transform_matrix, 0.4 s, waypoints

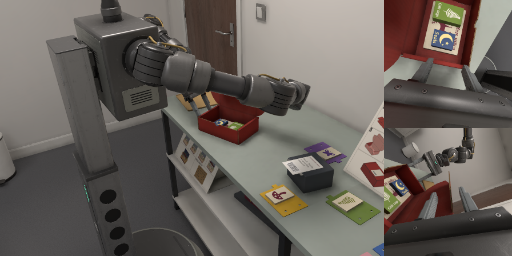R 560 -46 221, -32 95 0, 18 6 98, 49. L 431 135 81, 16 -48 -86, -95 -31 0, 66. Base. Camera -273 -1158 809, 39 78 -48, 87 -48 -8
right matrix: -0.931 0.180 -0.316 0.560 -0.311 0.059 0.949 -0.046 0.190 0.982 0.001 0.221; gripper: 0.049
left matrix: 0.270 -0.949 0.161 0.431 -0.818 -0.314 -0.481 0.135 0.508 -0.002 -0.862 0.081; gripper: 0.066
base: 0.000 0.000 0.000

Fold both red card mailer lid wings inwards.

right matrix: -0.932 0.189 -0.308 0.563 -0.302 0.064 0.951 -0.051 0.199 0.980 -0.003 0.221; gripper: 0.066
left matrix: 0.274 -0.949 0.153 0.431 -0.827 -0.314 -0.467 0.140 0.492 0.001 -0.871 0.080
